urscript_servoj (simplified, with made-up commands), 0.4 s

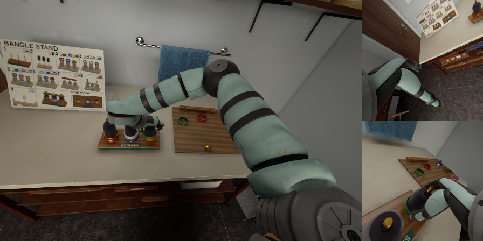R joints 109 50 -108 95 -140 115 -46, 571 -243 79, 27 -6 -96, -17 -99 2, 58, tips 12 5 105, 18 75 105, 3 76 105. L joints -24 84 79 131 134 -112 69, 337 401 305, 0 0 -100, -100 0 0, 81, tips 13 10 103, 18 -89 104, 3 -90 105. Torso joints 161. Base. Head -37 31. Camera 189 -53 521, 55 -51 -66, -58 -80 14
right: servoj([1.9069, 0.8707, -1.8837, 1.6504, -2.4388, 2.0077, -0.8028])
right: rq_move(71)
right: set_thumb([0.012, 0.005, 0.105])
right: set_index([0.018, 0.075, 0.105])
right: set_middle([0.003, 0.076, 0.105])
left: servoj([-0.4197, 1.4600, 1.3829, 2.2917, 2.3402, -1.9565, 1.2027])
left: rq_move(0)
left: set_thumb([0.013, 0.010, 0.103])
left: set_index([0.018, -0.089, 0.104])
left: set_middle([0.003, -0.090, 0.105])
set_torso([0.161])
set_base([0.000, 0.000, 0.0000])
set_head([-0.6418, 0.5404])

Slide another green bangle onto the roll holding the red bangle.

right: servoj([1.9973, 0.9445, -1.9103, 1.6001, -2.3953, 2.0072, -0.9518])
right: rq_move(39)
right: set_thumb([0.012, -0.001, 0.105])
right: set_index([0.018, 0.080, 0.105])
right: set_middle([0.003, 0.080, 0.105])
left: servoj([-0.4194, 1.4625, 1.3809, 2.2912, 2.3386, -1.9548, 1.2034])
set_head([-0.6403, 0.5410])
